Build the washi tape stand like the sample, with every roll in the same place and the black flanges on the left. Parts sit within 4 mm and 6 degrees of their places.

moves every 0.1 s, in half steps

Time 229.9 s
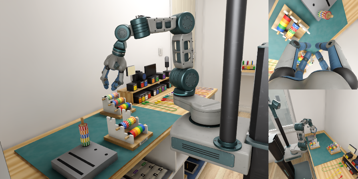C515 R459551468465592518428461558026t500477657i522500657m500522657r478500658e551485479

R414512436537478501500
R418514437537478501500
R417518439535478499500
R422526442535480499500
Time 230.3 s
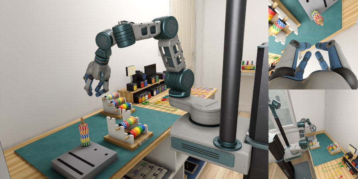C515 R441554456462586534420451535026t500477657i522500657m500522657r478500658e528489462

R435532452535480502500
R442544459535478502500
R453558468535478499500
R465568475535478499500
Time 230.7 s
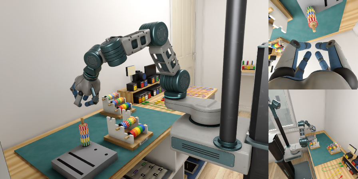C515 R430563448456576548417445509026t500477657i522500657m500522657r478500658e514495446

R476576484534480501500
R486578488531480501500
R493566496523484501500
R499548499514490500500
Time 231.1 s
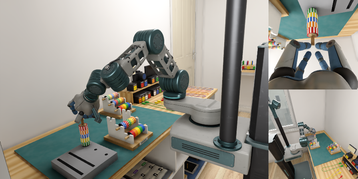C515 R427577446449565556417446488026t500477657i522500657m500522657r478500658e509502437

R501524501506496500500
R500508500
hold
hold
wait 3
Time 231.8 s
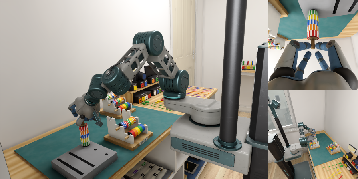C515 R427579446449564557417446487026t500477657i522500657m500522657r478500658e508504436

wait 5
Rt500510500i491500500m500491500r505500500
hold
Rt500505500i496500500m500496500r505500500
Rt500498499i502500499m500496500r505500500
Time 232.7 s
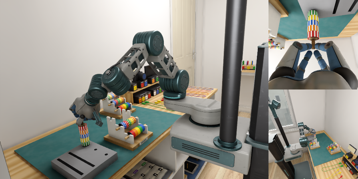C515 R427579446449564557417446487015t500482659i520500659m500516657r482500658e508504436

Rt500503498i496500498m500499499r501500499
Rt500515493i480500490m500484491r515500491
Rt500525487i465500479m500471480r529500480
Rt500531480i457500468m500464471r536500471
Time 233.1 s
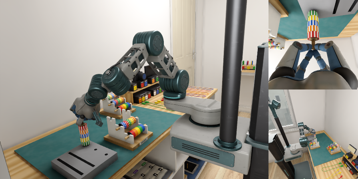C515 R427579446449565557417446487005t500484657i518500657m500508653r490500654e508504436

Rm500468474r532500474
Rt500529481r531500475
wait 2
R501482501
R501466501
R501454501
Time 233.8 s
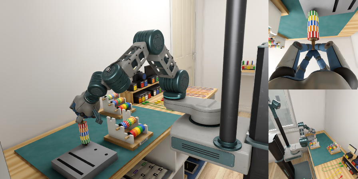C515 R427576446449565556417446487003t500484657i517500657m500507653r490500653e509502437

R500448500
R503454503493504501500
R507466507482508504500
R518478522473512506500
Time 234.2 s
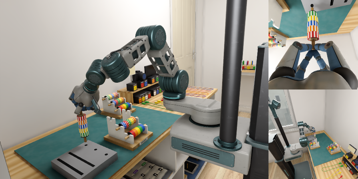C515 R428567446449567554417444492003t500484657i517500657m500507653r490500653e512498440

R529488533467514506500
R537494539466514508500
R539496541464514506500
R540498542466514505500
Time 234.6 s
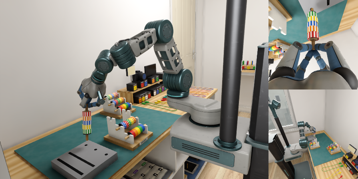C515 R435566454450576541421440514003t500485657i517500657m500507653r490500653e522492455

R540500542466516505500
R539502541464516506500
R539504541464514506500
R539504543464514506500
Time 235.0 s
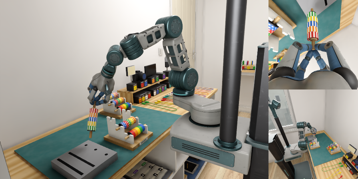C515 R442566461450582529426443535003t500485657i517500657m500507653r490500653e535488469

R537506542464514506500
R539506541464514506500
R539508541464514506500
R537508542464514506500
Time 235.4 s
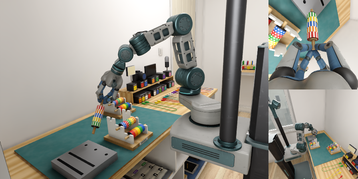C515 R451568470448585511435452559003t500485657i517500657m500507653r490500653e549486478

R537510542464514506500
R537512542464514506500
R539512541464514506500
R539514541464514506500
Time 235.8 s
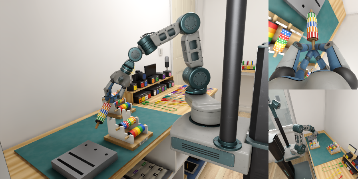C515 R459570478444583496444466576003t500485657i517500657m500507653r490500653e560485484

R537516539466514508500
R536516540466516508500
R536518540464516506500
R537520539464514506500e514516526
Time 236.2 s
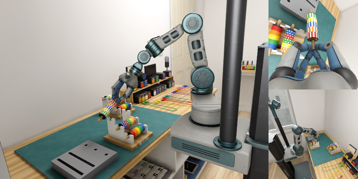C515 R467574486439577482455485588003t500485657i517500657m500507653r490500653e566485487

R537522539466514508500e509516530
R539522538466514508500
R535522536464514506500
R535522536466512508500
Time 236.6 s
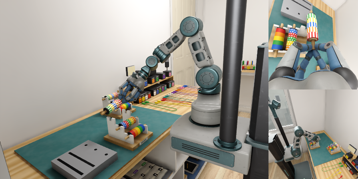C515 R474578494433568471465506594003t500485657i517500657m500507653r490500653e567489494

R535520533469512508500
R523516525477510505500
R515512516484506504500
hold
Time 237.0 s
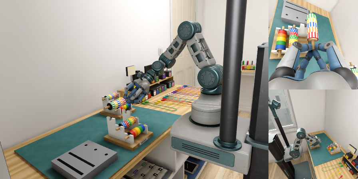C515 R480581499428559465471521594003t500485657i517500657m500507653r490500653e567493502

R503500503496500501500
R500500500
hold
hold
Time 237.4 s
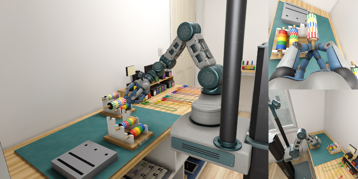C515 R480582500427558464471522593003t500485657i517500657m500507653r490500653e567493503

Rt500528482i458501467m500470475
hold
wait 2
R500506500503498497500
R501516499507496493500
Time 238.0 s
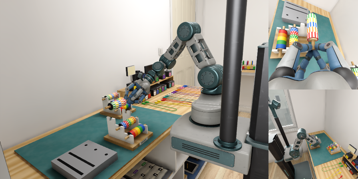C515 R480583500429560464471521593003t500485657i517500657m500507653r490500653e567493503

R501526499510496493500
R500532497510494493500
R501532499
R500530500
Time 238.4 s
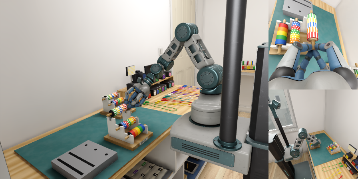C515 R480589499432565465468517593003t500485657i517500657m500507653r490500653e564494504

R501528501
R500524500
R501520499
R500516500
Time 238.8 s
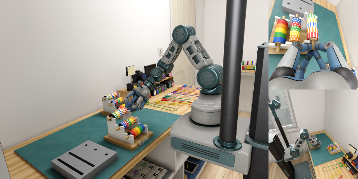C515 R480594499432565465469517593003t500485657i517500657m500507653r490500653e561496506

R500516500
R500514500
R501508501i458501467
R503502503i458501467
